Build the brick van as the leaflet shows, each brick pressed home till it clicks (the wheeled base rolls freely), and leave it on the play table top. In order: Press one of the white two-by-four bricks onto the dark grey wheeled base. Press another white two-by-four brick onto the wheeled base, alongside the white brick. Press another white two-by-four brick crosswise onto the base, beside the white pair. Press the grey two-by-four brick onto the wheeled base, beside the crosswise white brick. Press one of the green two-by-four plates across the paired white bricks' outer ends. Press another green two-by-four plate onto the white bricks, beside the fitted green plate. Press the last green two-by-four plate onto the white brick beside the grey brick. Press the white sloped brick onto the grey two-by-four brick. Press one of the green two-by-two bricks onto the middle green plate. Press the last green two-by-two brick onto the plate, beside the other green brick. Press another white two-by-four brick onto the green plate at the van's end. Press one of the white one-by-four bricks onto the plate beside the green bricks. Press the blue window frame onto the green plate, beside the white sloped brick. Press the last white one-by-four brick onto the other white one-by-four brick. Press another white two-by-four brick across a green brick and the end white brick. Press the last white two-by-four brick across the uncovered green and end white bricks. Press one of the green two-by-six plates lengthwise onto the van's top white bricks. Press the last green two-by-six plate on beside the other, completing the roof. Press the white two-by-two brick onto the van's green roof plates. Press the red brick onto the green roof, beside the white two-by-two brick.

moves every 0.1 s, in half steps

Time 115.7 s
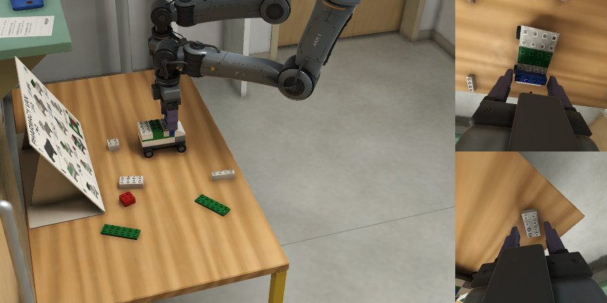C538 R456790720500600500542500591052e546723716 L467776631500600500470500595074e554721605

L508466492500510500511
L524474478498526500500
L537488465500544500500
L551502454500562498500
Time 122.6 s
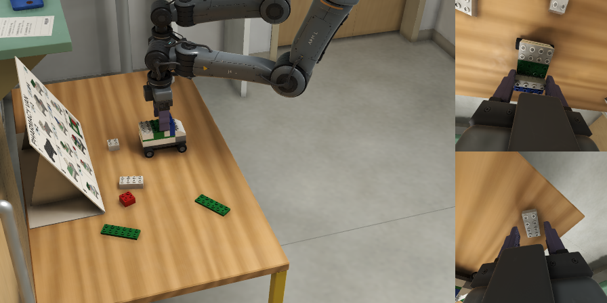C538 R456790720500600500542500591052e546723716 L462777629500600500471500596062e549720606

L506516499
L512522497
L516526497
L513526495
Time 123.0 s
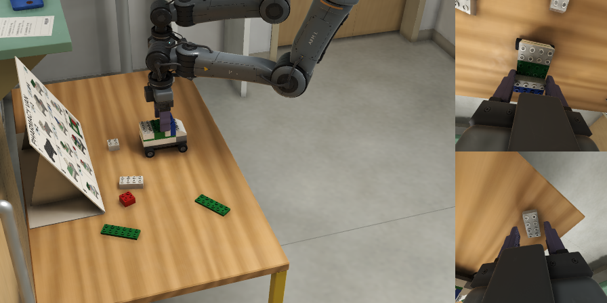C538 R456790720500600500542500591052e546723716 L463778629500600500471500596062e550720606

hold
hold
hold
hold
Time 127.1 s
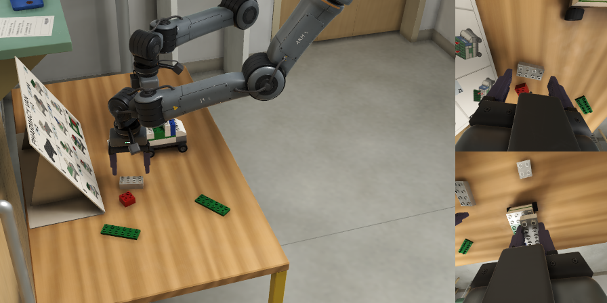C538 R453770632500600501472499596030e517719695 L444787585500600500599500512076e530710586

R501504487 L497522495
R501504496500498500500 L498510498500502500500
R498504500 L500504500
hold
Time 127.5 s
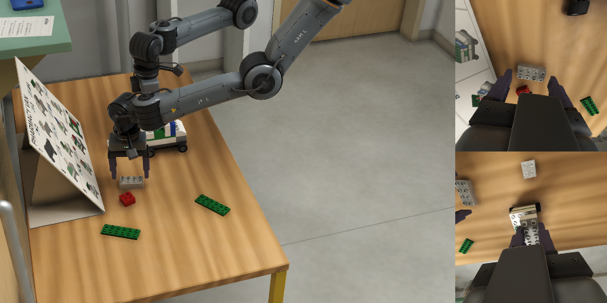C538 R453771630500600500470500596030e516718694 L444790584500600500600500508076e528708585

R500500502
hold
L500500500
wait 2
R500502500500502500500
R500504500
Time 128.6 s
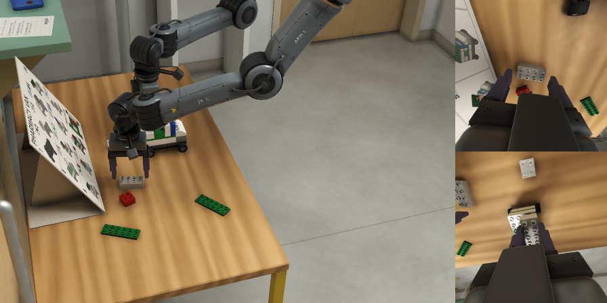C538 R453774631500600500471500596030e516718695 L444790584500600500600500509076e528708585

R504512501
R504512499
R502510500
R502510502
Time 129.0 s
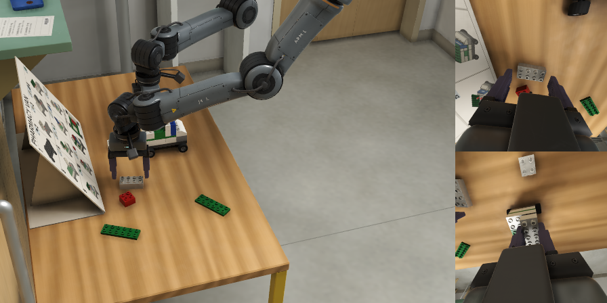C538 R454777631500600500471500596030e516718695 L444790584500600500600500509076e528708585

R505514505
R508520507
R513532512
R516540515
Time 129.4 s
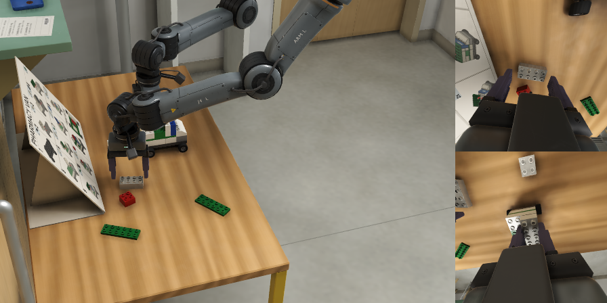C538 R454777631499600499471500596030e517719696 L444790584500600500600500509076e528708585

R516538515
R514538515
hold
hold
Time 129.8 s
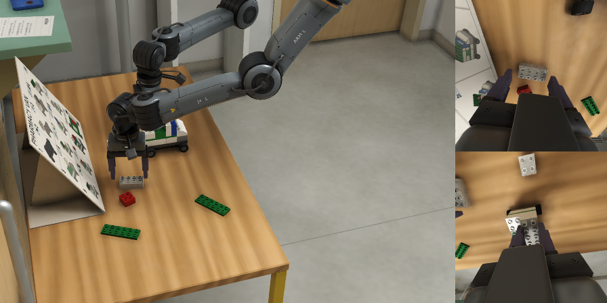C538 R454778631499600499471501596030e517719697 L443790584500600500600500509076e528708585

R508520508 L505506503
R502506502 L504512501
R500502500 L504514501
L500512498
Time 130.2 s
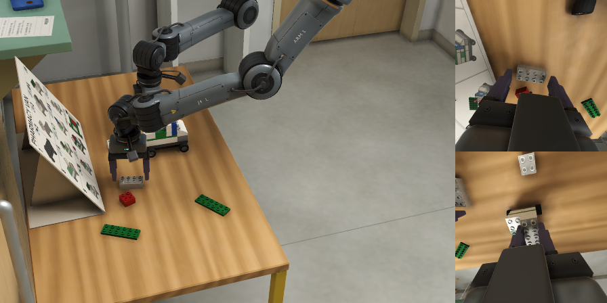C538 R454778631500600499471501596030e517719696 L444792584500600500600500508076e527708585

L500510498
R500502502502500500511 L500508500500500500468
L502504502
hold
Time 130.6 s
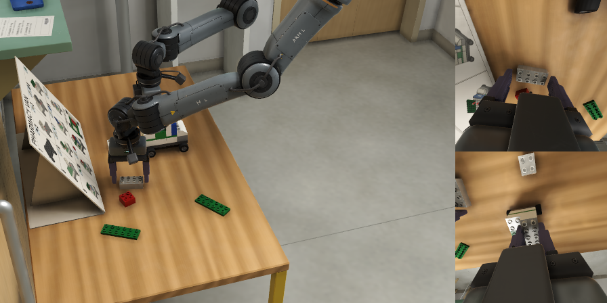C538 R454778631500600499471500596030e517719696 L444794584500600500600500509076e526707585

hold
hold
hold
hold
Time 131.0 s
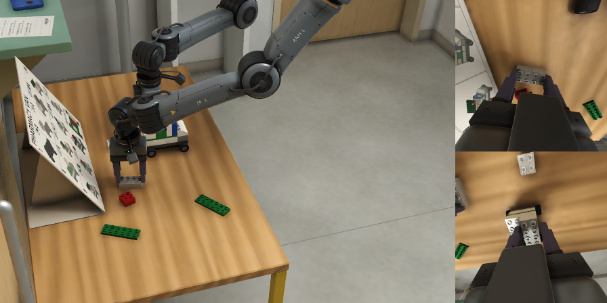C538 R454778631500600500471500596041e516719696 L444793584500600500600500508056e527707585

hold
Le503504505
Le509508512
Le510510516
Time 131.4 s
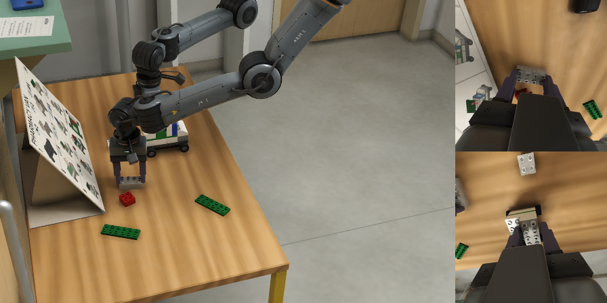C538 R454778631500600500471500596041e516719696 L444794584500600500600500508056e527708586

Le510510518
hold
R500492498 L500492500e509506512
R500480498 L500480500
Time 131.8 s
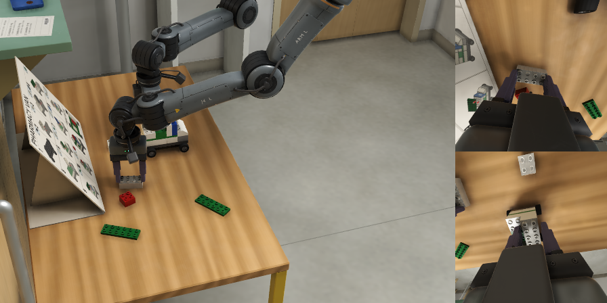C538 R454777631500600500471500596041e516719696 L444792584500600500600500508056e529710589

R505472503 L501466506
R512470508 L502454510500498500500
R531476518 L508444529500494500500
R550484532 L518440553500492500500
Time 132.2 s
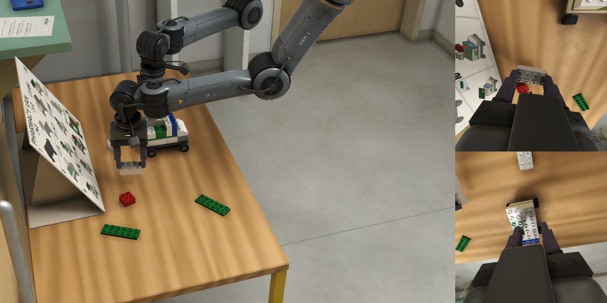C538 R459771633500600500471500596041e520720697 L445781588499600500599501511056e534713592

R572498548 L528440578500490500500
R588506556 L531440594500486498500
R595512559e586512563 L532446597500484498500
R595518561 L529456596500484500500
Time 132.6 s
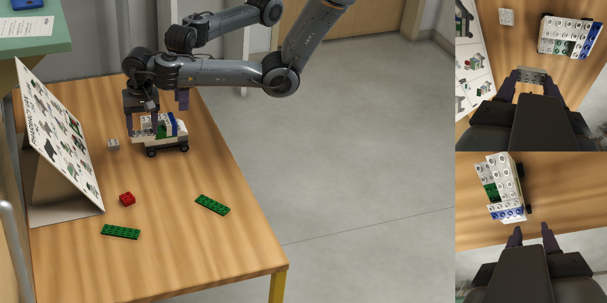C538 R478772646500600500471500596041e537723710 L452768608499600500598501522056e541717601

R593522559 L526474582500488500500
R588524556 L521488567502490498500
R574526547 L514500544
R562526538 L508506525500496500500
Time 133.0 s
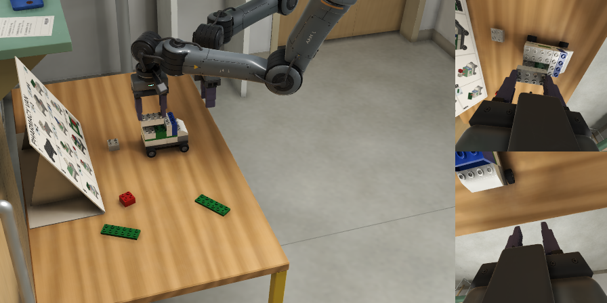C538 R496777658500600500471500596041e550722727 L456766622500600500596500528056e544718605

R543522525 L503508512
R526518515 L501506504
R510512508 L498504500
R502508502
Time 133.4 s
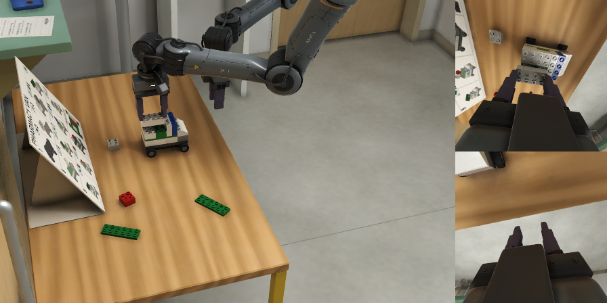C538 R501781661500600500471500596041e553720734 L456767623500600500596500529056e545718606

hold
R500502500
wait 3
L502502500
L504504501
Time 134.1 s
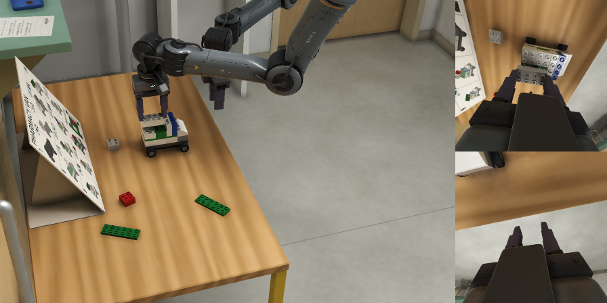C538 R502781661500600500471500596041e552720734 L456768622500600500596500529056e545718606

L504510501
L502516502
L502518502
L503516503
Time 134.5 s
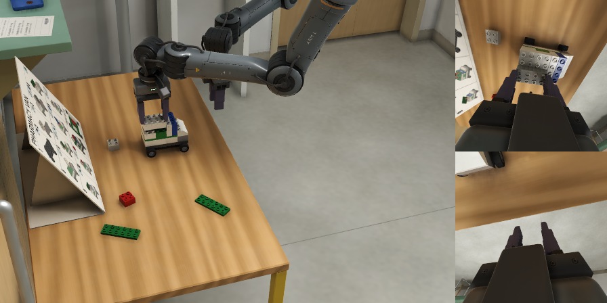C538 R502781661500600500471500596041e552720734 L457771623500600500596500529056e545718605

L503512503
L503510503
L501510504
L500508502500500500510
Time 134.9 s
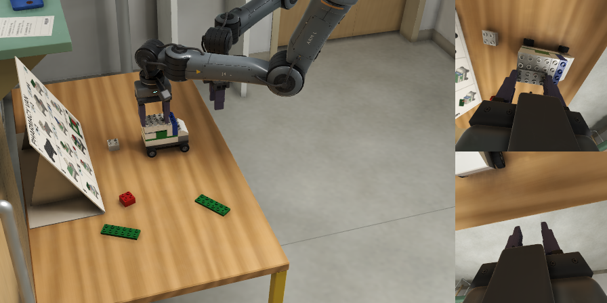C538 R502781661500600500471500596041e552720734 L458773624500600500596500529056e546718605

L500504502500500500508
hold
hold
L500500500
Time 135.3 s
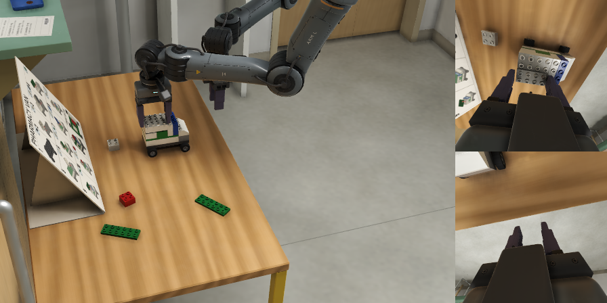C538 R502781661500600500471500596041e552720734 L458774624500600500596500529064e546718605

L500494500
L500488500
L500490502
L502498502
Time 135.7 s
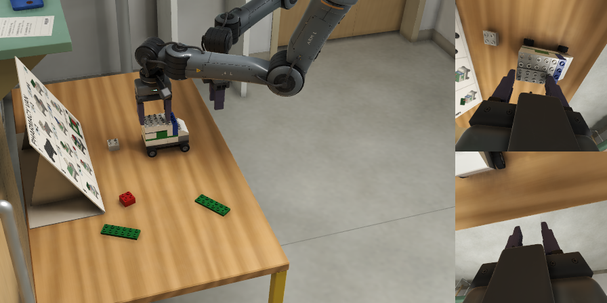C538 R502781661500600500471500596041e552720734 L458772624500600500596500529064e546718605

hold
L502500500
L500500500500500500469
L500500500
hold
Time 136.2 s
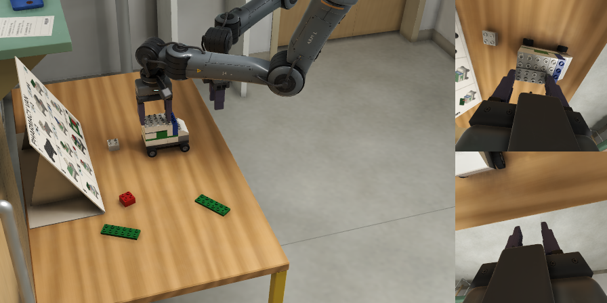C538 R502781661500600500471500596041e552720734 L458772624500600500596500529064e546719605

hold
hold
hold
hold
L500504500
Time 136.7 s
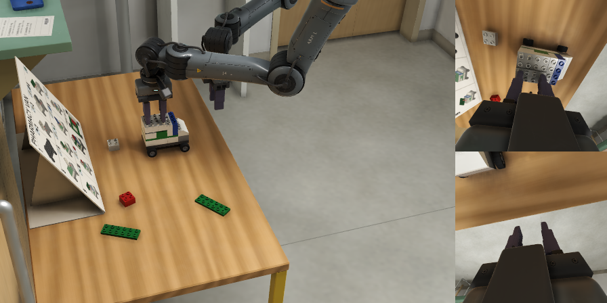C538 R502781661500600500471500596041e552720734 L458772624500600500596500529033e546719605

L500510500
L504514499
L508520498
L516530497
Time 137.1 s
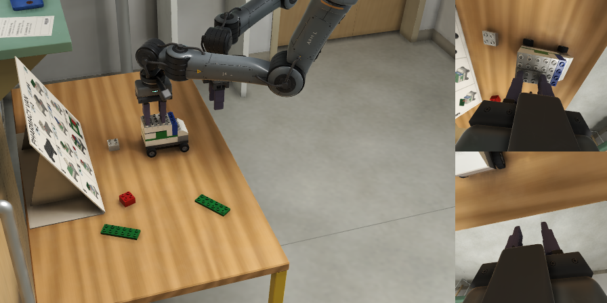C538 R501781661500600500471500596041e552720734 L458773624499600500596501529033e547719605

L522540497
L521538495500500498500
hold
hold
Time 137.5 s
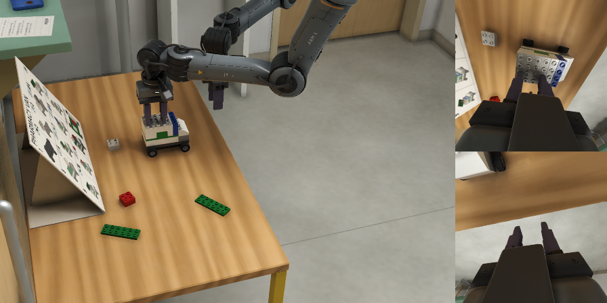C538 R501781661500600500471500596041e552720734 L458774624499600500596501529033e548719605

hold
hold
L505520497
L497506497
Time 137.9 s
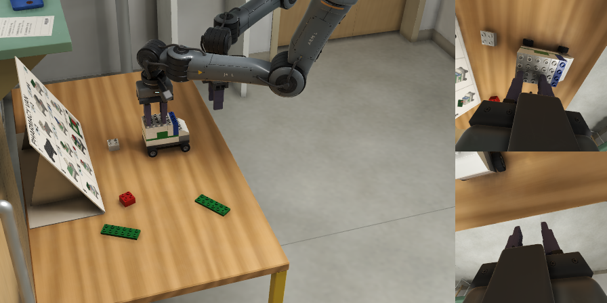C538 R501781661500600500471500596041e552720734 L458774624500600500596500529033e547719605

L495502497
L498500498
L500494498
L500486498
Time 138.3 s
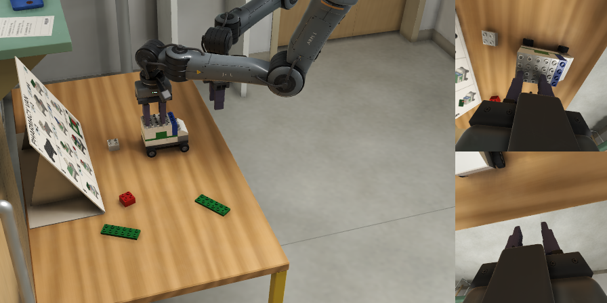C538 R502781661500600500471500596041e553720734 L458773624500600500596500529033e546719605

L500486500
L498490502
L500494500
hold
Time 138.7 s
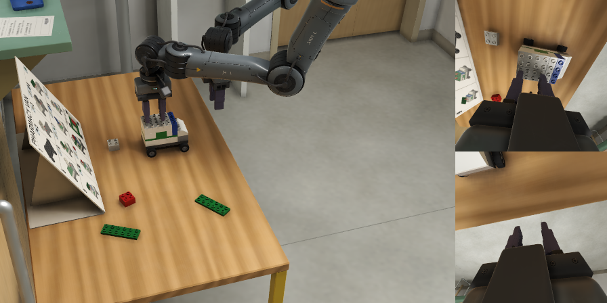C538 R502781661500600500471500596041e552720734 L458771624500600500596500529033e546718605

R500500500
hold
B500501500
B500506505
B500516514
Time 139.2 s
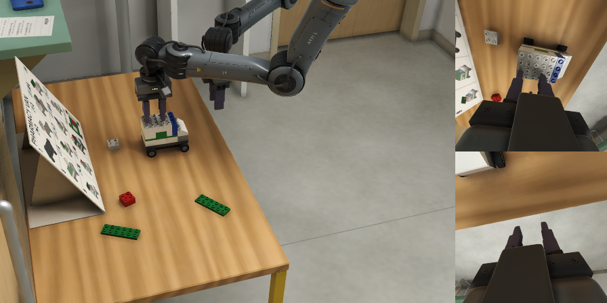C538 R502781660500600500471500596041e552720733 L458771623500600500596500529033e547718604

B500528525
B501539535
B502548542
B504555548
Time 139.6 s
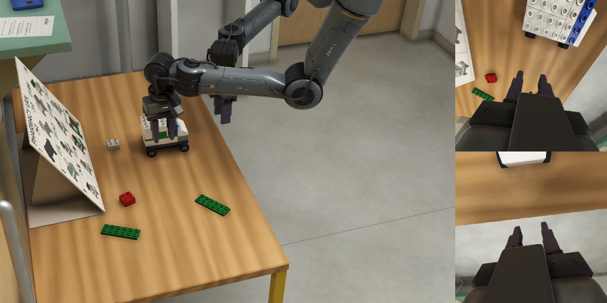C538 R506781642500600500463500593041e550720716 L466771601500600500593500537033e557718587

B506560553
B508562555
B510563556
B511561554
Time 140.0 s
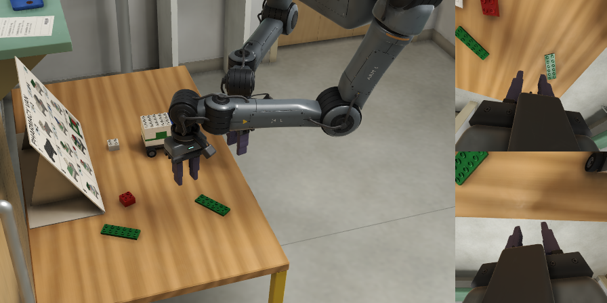C538 R518781601500600500446500584041e547720686 L486771553500600500584500554033e576719560

B511557551
B509551546
B508543539
B506534531
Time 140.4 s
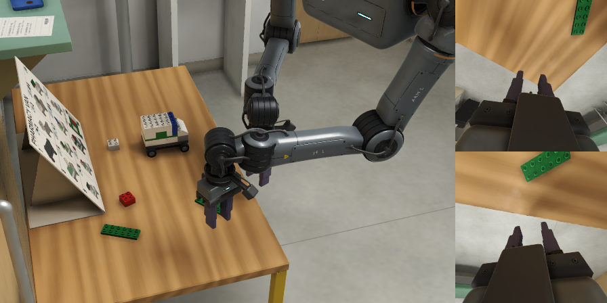C538 R531781570500600500435500576041e547720659 L506770518500600500576500565033e594719539

B505524521
B503512511
hold
hold
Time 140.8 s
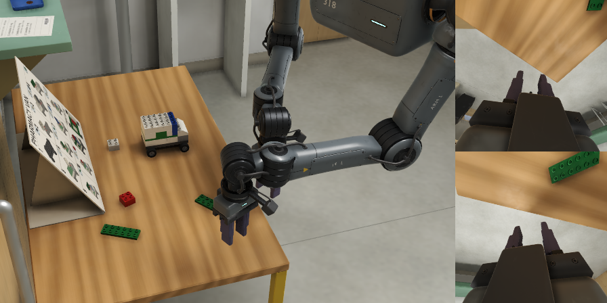C538 R536781562500600500432500573041e548720651 L513771509500600500573500568033e600719533

hold
hold
hold
hold
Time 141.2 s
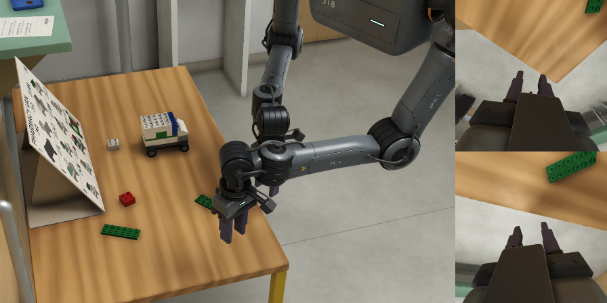C538 R535781563500600500432500573041e548720652 L513771510500600500573500568033e600718533

hold
hold
hold
R494502499500504500500
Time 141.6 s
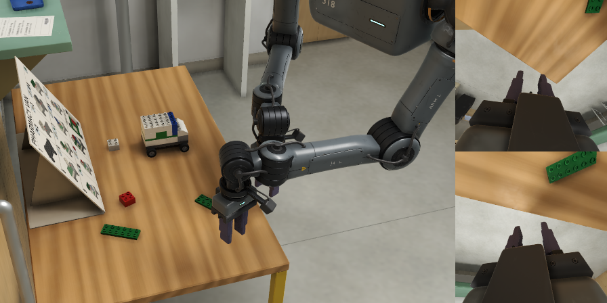C538 R535781563500600500432500573041e548720651 L512771510500600500573500568033e600718533

R485502495500512500540
R461504488500530500540
R434506482500550500540
R413508476500568500540
